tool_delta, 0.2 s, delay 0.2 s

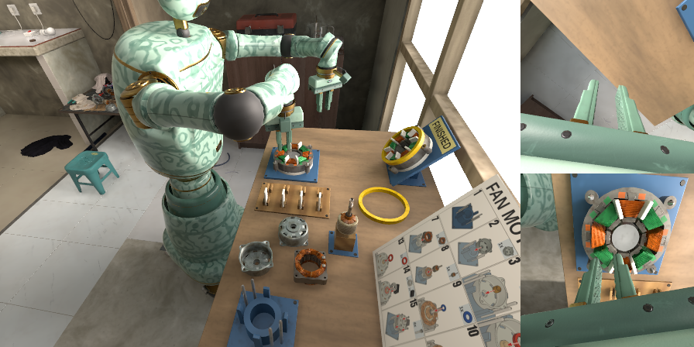R 40 502 725, 1 100 0, 100 -1 8, 17. L 201 492 947, 0 100 0, -92 0 -38, 24. Base. Camera 593, -5 64 76, 100 7 0

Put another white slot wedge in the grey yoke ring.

R398449500500500522500 L500500500 B500500500
